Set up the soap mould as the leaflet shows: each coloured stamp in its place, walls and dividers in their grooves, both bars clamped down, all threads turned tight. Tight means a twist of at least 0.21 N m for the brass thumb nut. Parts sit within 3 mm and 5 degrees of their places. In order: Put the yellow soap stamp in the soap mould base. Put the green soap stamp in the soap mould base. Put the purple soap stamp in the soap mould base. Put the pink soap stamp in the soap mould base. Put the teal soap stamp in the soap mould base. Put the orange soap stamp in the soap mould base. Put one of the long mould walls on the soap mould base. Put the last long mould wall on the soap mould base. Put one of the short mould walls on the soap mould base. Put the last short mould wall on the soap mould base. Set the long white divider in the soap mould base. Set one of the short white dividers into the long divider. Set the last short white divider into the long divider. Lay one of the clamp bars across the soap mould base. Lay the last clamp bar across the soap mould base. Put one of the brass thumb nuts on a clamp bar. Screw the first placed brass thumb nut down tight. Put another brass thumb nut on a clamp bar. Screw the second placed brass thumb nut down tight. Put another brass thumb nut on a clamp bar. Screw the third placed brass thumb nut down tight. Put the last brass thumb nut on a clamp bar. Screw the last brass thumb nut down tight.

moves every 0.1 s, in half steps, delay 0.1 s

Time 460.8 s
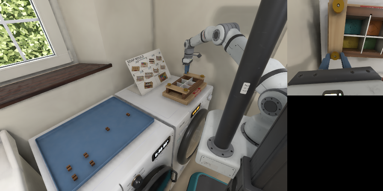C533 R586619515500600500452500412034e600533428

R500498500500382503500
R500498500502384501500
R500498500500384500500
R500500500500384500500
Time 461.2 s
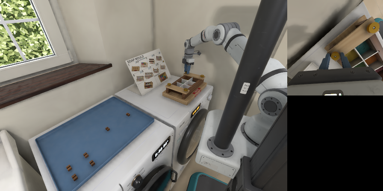C533 R586619515500600500531500405034e600533427

R500500500499384502500
R500500500499384502500
R501500498499384502500
R500500500502384501500
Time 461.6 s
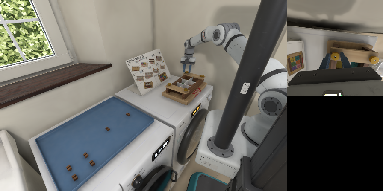C533 R586619515500600500590500457034e600533428

R500500500502384501500
R498498499500382500500
R498500499500382500500
R500500500499384502500
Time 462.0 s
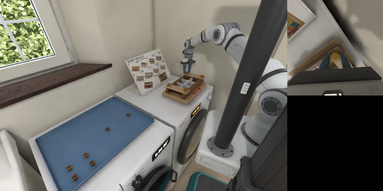C533 R586619515500600500593500537034e600533427

R501498498499408502500
R501498498500450500500
R500500500
hold
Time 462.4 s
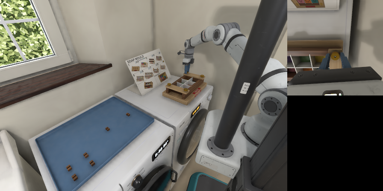C533 R586619515500600500562500578034e600533428

R500500500500502500466
hold
hold
hold
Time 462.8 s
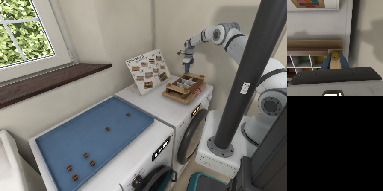C533 R586619515500600500563500578027e600533427

hold
hold
R500500500500522500500
R500500500500562500500
R500500500500592500500
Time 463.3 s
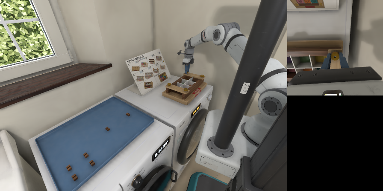C533 R586619515500600500566500575026e600533428

R500500500498604499500
R500500500498606499500
R500500500500606497500
R498500499501606498500
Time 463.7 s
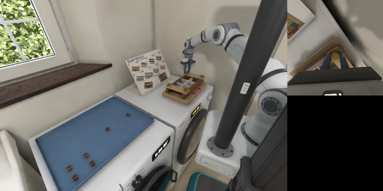C533 R586619515500600500599500516026e600533428

R498498499501606498500
R498498499501606498500
R498498499498606499500
R498498499498606499500
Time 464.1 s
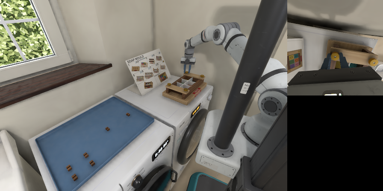C533 R586619515500600500584500446026e600532427

R498498499498608499500
R498498499501608498500
R498498499501606498500
R498498499500606500500
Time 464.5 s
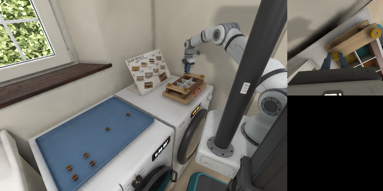C533 R586619515500600500525500403026e600533427

R500498500500608500500
R500498500498586499500
R501498498498546499500
R500500500500514500500
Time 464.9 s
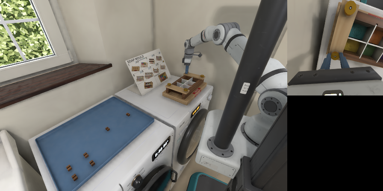C533 R586619515500600500457500410027e600533428

hold
hold
R500500500500530500500
R500500500500558500500
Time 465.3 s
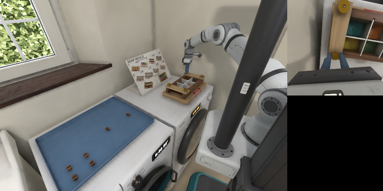C533 R586619515500600500452500412026e600533428

R500500500500574500500
R501500498500572500500
R501500498498548499500
hold
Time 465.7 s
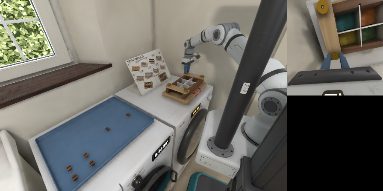C533 R586619515500600500419500441027e600533428

hold
hold
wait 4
R500500500500500500510
hold
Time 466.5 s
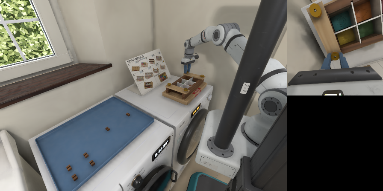C533 R586619515500600499414500448026e600533428

hold
hold
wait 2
R498500499502462501500
R498500499502422501500
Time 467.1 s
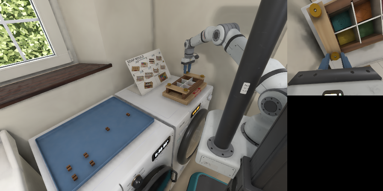C533 R586619515500600499414500448036e600533428

R500500500500402500500
R500500500500400500500
R500500500500400500500
R500498500499406502500
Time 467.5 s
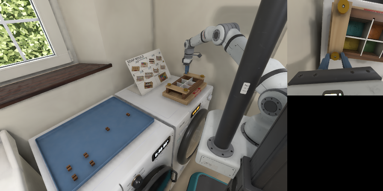C533 R586620515500600500459500409036e600533428

R500498500499440502500
R500500500500476500500
hold
R498500499500500500464
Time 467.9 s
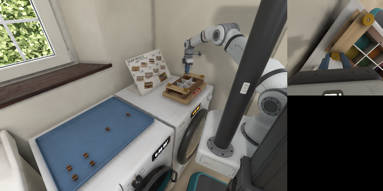C533 R586619515500600500502500400036e600533428

R500500500
hold
hold
hold
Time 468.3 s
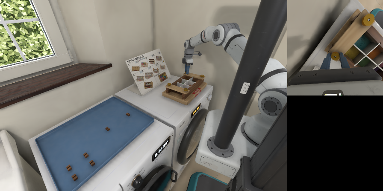C533 R586620515500600500502500400027e600533428

hold
R500498500500506500500
R500498500500538500500
R500498500500570500500
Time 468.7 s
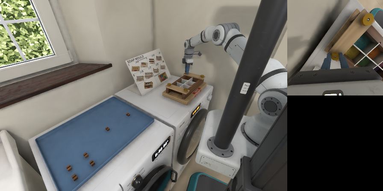C533 R586620515500600500499500400027e600533428

R500500500501560498500
hold
hold
hold
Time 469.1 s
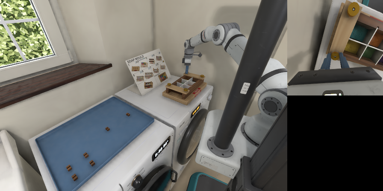C533 R586619515501600500468500405027e600533428

R500500500500510500500
R500500500500518500500
R500500500500516500500
hold
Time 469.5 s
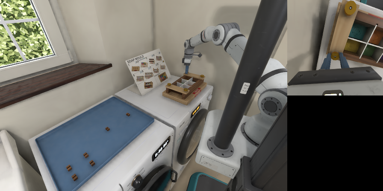C533 R586619515500600500461500408027e600533428

hold
R500500500500518500500
R500500500500532500500
R500500500500526500500
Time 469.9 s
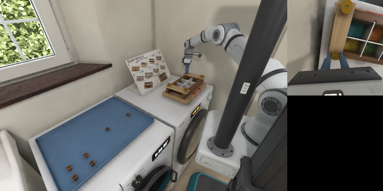C533 R586619515500600500453500412027e600533428

R500500500500512500500
hold
hold
R500500500500502500510
hold
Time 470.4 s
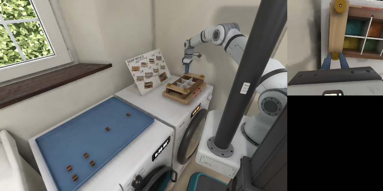C533 R586619515500600500446500416026e600533428

hold
hold
hold
hold
R501478498
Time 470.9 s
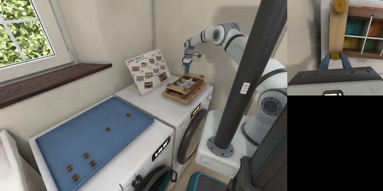C533 R586620515500600500445500416036e600533428

R500456497
R499430494
R497418485
R493416461500504500500
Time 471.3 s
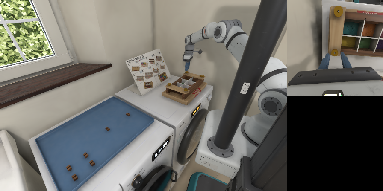C533 R586610514500600500445500416036e600530426

R488424432500508500500
R483436407500510500500
R480446394500510500500
R480454391498512499500
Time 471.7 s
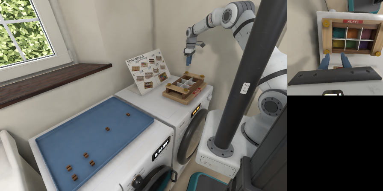C533 R583596500500600501441501419036e600512415

R483454391498512499500
R482456395497512500500
R484458402499510502500
R488468423499508502500
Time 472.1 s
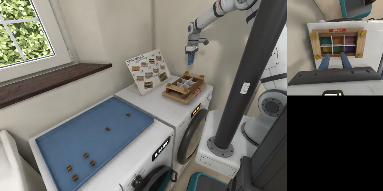C533 R579587479500600500435500424036e600495397

R491478447498506499500
R494490475
R498496493
hold
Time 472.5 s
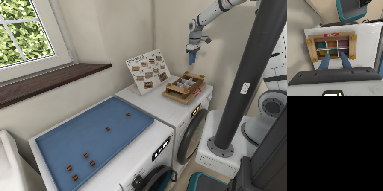C533 R578583469501600500432500427036e601488387

hold
hold
hold
hold
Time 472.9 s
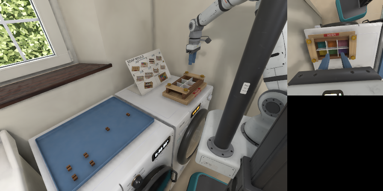C533 R578583469500600500432500427036e601489387

hold
hold
hold
hold
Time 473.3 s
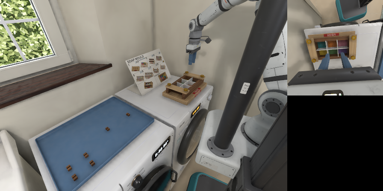C533 R578583469500600500432500427036e601489387

done
